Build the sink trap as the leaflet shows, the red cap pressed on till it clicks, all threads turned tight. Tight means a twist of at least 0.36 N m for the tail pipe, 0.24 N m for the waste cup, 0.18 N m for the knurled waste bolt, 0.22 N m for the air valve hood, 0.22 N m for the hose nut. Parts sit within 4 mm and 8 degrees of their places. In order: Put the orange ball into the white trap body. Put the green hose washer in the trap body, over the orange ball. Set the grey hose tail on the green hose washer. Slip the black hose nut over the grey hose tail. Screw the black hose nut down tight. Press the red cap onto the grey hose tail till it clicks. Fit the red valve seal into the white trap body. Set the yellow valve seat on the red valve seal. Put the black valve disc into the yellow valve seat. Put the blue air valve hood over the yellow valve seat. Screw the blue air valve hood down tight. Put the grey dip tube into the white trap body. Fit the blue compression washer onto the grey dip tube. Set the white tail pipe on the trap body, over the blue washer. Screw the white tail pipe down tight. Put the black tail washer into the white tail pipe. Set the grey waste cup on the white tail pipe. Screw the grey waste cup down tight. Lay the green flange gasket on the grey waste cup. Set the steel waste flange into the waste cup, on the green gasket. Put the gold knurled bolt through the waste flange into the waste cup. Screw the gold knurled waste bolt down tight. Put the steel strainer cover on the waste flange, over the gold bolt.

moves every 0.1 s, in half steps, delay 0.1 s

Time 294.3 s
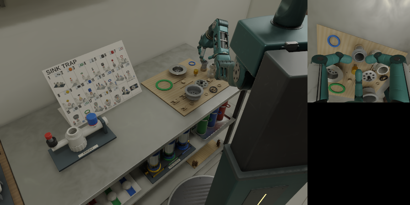C542 R573672534499600500546500411037t500473636i523513636m477513636e578641458

hold
hold
hold
hold
R498506499503500499500
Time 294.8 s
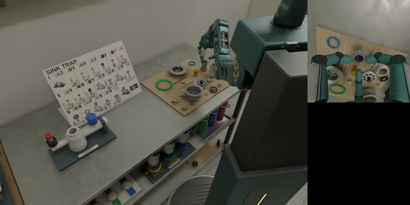C542 R574673534499600499545500411037t500473636i523513636m477513636e578641458

R498512499
R498516499
R500516500
R500514500
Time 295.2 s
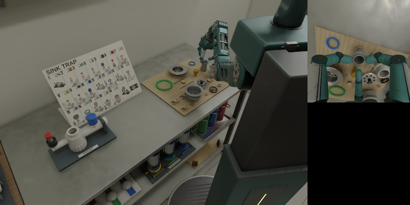C542 R574675534500600501545501411037t500473636i523513636m477513636e578642457

R500512500
R500510500
R500506500
R500502500
